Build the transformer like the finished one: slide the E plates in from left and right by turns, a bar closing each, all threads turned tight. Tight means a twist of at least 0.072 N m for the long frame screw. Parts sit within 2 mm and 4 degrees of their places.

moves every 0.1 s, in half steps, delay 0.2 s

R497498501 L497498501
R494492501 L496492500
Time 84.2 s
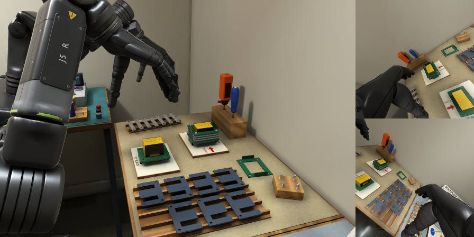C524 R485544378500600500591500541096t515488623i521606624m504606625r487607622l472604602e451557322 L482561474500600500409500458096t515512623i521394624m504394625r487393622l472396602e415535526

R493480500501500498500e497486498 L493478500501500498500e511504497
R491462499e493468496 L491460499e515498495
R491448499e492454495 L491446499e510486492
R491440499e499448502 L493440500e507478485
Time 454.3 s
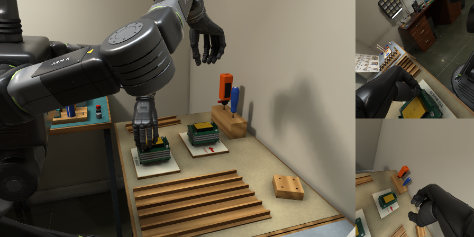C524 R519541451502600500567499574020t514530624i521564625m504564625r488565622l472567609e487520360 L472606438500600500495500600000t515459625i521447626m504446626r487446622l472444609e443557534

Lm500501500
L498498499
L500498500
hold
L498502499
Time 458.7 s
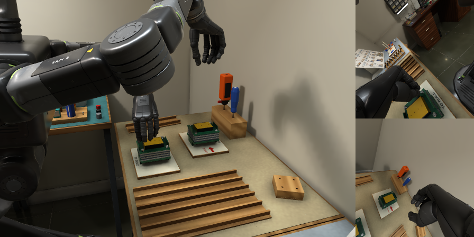C524 R519541451502600500567499574020t514530624i521564625m504564625r488565622l472567609e487520360 L473601438500600500486500599000t514460625i521450625m504449625r487449622l473448609e443552535

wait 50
Lt501496499
hold
hold
hold
hold
hold
hold
hold
hold
hold
hold
hold
hold
hold
hold
hold
hold
hold
hold
hold
hold
hold
hold
hold
hold
hold
hold
hold
hold
hold
hold
hold
hold
hold
hold
hold
hold
hold
hold
hold
hold
hold
hold
hold
hold
hold
hold
hold
hold
L499492502
L497486501
L497484501
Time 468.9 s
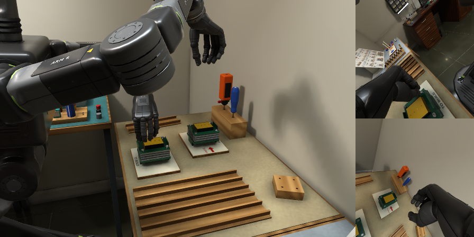C524 R519541451502600500567499574020t514530624i521564625m504564625r488565622l472567609e487520360 L473601438500600500485500599000t514459625i521449626m504448625r487449622l473448609e443552535

L497488501
hold
hold
hold
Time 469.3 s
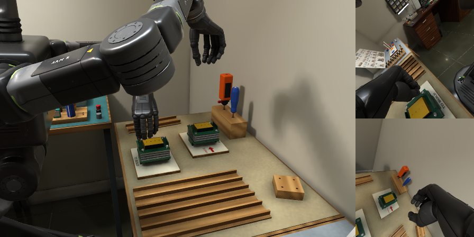C524 R519541451502600500567499574020t514530624i521564625m504564625r488565622l472567609e487520360 L473598438500600500485500599000t514459625i521449626m504448625r487449622l473448609e443551535

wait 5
B500500502
B500500510
B500500523
B499500539
B499500552
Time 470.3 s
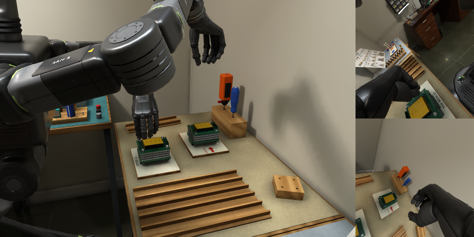C524 R519541452502600501566499575020t514530624i521564625m504564625r488565622l472567609e487520361 L473598439500600500484500599000t514459625i521449626m504448625r487449622l473447609e442551536

B499500563
B499500570
B499500574
B499500575
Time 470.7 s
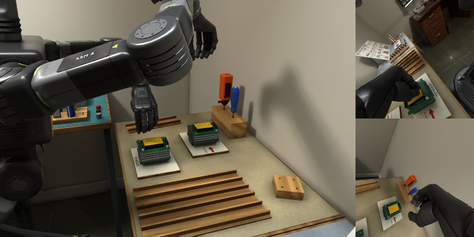C524 R514541471502600501555499584020t514530624i521564625m504564625r488565622l472567609e496520376 L470598451500600500470500596000t514459625i521449626m504448625r487449622l473447609e427551542

B499499572
B498499568
B499500559
B499500547
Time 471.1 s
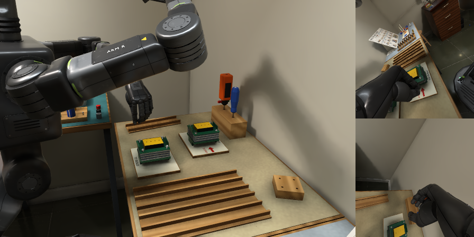C524 R502542497501600501535499594020t514530624i521564625m504564625r488565622l472567609e505520401 L463598469500600500450500587000t514459625i521449626m504448625r487449622l473447609e401551548

B500500534
B500500519
hold
hold
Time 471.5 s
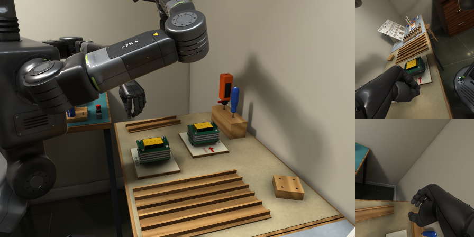C524 R491541513501600501521499598020t514530624i521564625m504564625r488565622l472567609e507520418 L456598479500600500438500579000t514459625i521449626m504448625r487449622l473447609e383551548

L498498499
hold
hold
hold
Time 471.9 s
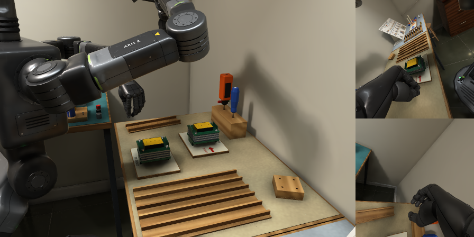C524 R490541514501600501520499598020t514530624i521564625m504564625r488565622l472567609e508520419 L456598480500600500437500578000t514459625i521449626m504448625r487449622l473447609e382551548

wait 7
R513504501500508500500t501499500i500501500m500501500r500501500l500501500
R530512505500518500500t501493500i500507500m500507500r500507500l500506500
R551522509500528500500t500488500i500512500m500512500r500511500l500511500
R564526512500534500500t500484500i500516500m500516500r500515500l501513500
